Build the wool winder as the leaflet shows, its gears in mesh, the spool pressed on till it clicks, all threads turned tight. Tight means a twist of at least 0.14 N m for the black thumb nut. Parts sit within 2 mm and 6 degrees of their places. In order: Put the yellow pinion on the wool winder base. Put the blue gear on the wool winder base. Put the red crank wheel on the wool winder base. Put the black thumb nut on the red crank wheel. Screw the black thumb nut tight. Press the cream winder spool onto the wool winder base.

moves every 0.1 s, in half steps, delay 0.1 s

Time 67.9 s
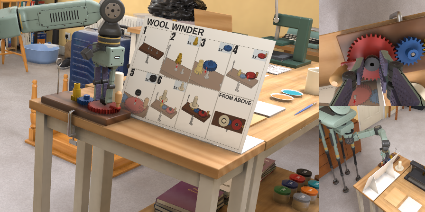C516 R471597589500600500446500584025e387557562

hold
hold
R500500500500500500510
R500500500500500500506
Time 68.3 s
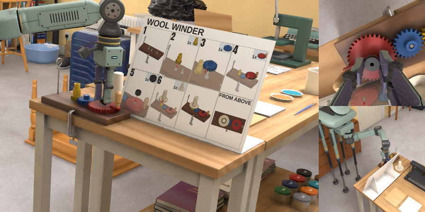C516 R471597589500600500450500587025e387557563

hold
hold
R500500500500476500500
R500500500500434500500
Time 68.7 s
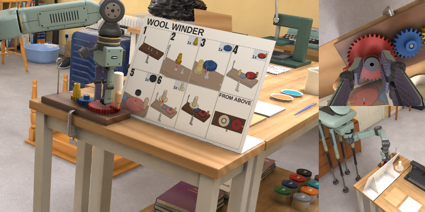C516 R471597589500600500446500584031e387556562

R500500500500400500500
R500500500500388500500
R500500500499386498500
R500498500499386498500
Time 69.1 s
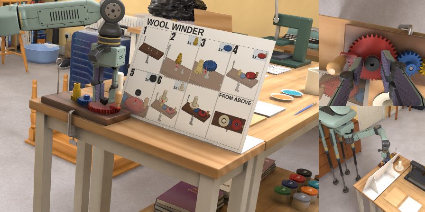C516 R471597589500600500403500525031e386553561

R498498501500386500500
R500500500500386500500
R501500502500386500500e499468487
R500500500500384500500
